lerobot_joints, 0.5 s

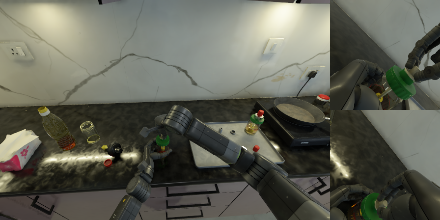R joints 50 18 -55 108 25 -90 41, 476 -14 144, 6 -3 -100, 94 35 5, 9, tips 13 33 125, 23 56 125, 5 60 126, -11 43 56, -22 42 51. L joints -2 2 -28 96 -48 -14 135, 481 -19 63, 57 -81 -13, -82 -57 1, 71, tips 15 -4 124, 21 -90 126, 4 -90 125, -13 -90 122, -27 -90 109. Torso joints 382. Base. Head -3 40. Camera 76 -5 624, 76 -4 -64, -5 -100 0
{"right_j1.pos": 49.6, "right_j2.pos": 18.0, "right_j3.pos": -54.6, "right_j4.pos": 108.3, "right_j5.pos": 25.3, "right_j6.pos": -90.3, "right_j7.pos": 40.5, "right_grip.pos": 10, "right_thumb_x.pos": 13.0, "right_thumb_y.pos": 33.4, "right_thumb_z.pos": 124.5, "right_index_x.pos": 23.5, "right_index_y.pos": 55.6, "right_index_z.pos": 124.9, "right_middle_x.pos": 5.3, "right_middle_y.pos": 59.9, "right_middle_z.pos": 125.5, "right_ring_x.pos": -10.6, "right_ring_y.pos": 42.6, "right_ring_z.pos": 56.1, "right_little_x.pos": -22.2, "right_little_y.pos": 41.8, "right_little_z.pos": 51.0, "left_j1.pos": -1.9, "left_j2.pos": 2.0, "left_j3.pos": -28.4, "left_j4.pos": 96.3, "left_j5.pos": -47.5, "left_j6.pos": -14.4, "left_j7.pos": 134.6, "left_grip.pos": 74, "left_thumb_x.pos": 15.1, "left_thumb_y.pos": -3.9, "left_thumb_z.pos": 124.1, "left_index_x.pos": 21.3, "left_index_y.pos": -89.6, "left_index_z.pos": 125.6, "left_middle_x.pos": 3.8, "left_middle_y.pos": -89.9, "left_middle_z.pos": 125.4, "left_ring_x.pos": -12.6, "left_ring_y.pos": -90.4, "left_ring_z.pos": 121.9, "left_little_x.pos": -27.4, "left_little_y.pos": -89.9, "left_little_z.pos": 109.0, "t1.pos": 382.3, "forward.pos": 0.0, "left.pos": 0.0, "turn_left.pos": 0.0, "pan.pos": -3.0, "tilt.pos": 39.9}

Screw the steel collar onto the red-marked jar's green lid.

{"right_j1.pos": 49.7, "right_j2.pos": 18.1, "right_j3.pos": -54.5, "right_j4.pos": 108.2, "right_j5.pos": 25.3, "right_j6.pos": -90.2, "right_j7.pos": 40.4, "right_grip.pos": 64, "right_thumb_x.pos": 14.7, "right_thumb_y.pos": 8.3, "right_thumb_z.pos": 124.6, "right_index_x.pos": 24.0, "right_index_y.pos": 85.1, "right_index_z.pos": 125.0, "right_middle_x.pos": 6.4, "right_middle_y.pos": 85.9, "right_middle_z.pos": 125.5, "right_ring_x.pos": -10.5, "right_ring_y.pos": 41.3, "right_ring_z.pos": 63.6, "right_little_x.pos": -21.4, "right_little_y.pos": 39.5, "right_little_z.pos": 57.9, "left_j1.pos": -1.9, "left_j2.pos": 2.0, "left_j3.pos": -28.4, "left_j4.pos": 96.3, "left_j5.pos": -47.5, "left_j6.pos": -14.4, "left_j7.pos": 134.6, "left_grip.pos": 74, "left_thumb_x.pos": 15.2, "left_thumb_y.pos": -4.0, "left_thumb_z.pos": 124.1, "left_index_x.pos": 21.2, "left_index_y.pos": -90.2, "left_index_z.pos": 125.6, "left_middle_x.pos": 3.8, "left_middle_y.pos": -90.3, "left_middle_z.pos": 125.3, "left_ring_x.pos": -12.6, "left_ring_y.pos": -90.8, "left_ring_z.pos": 121.9, "left_little_x.pos": -27.9, "left_little_y.pos": -91.3, "left_little_z.pos": 108.8, "t1.pos": 382.3, "forward.pos": 0.0, "left.pos": 0.0, "turn_left.pos": 0.0, "pan.pos": -2.9, "tilt.pos": 39.8}
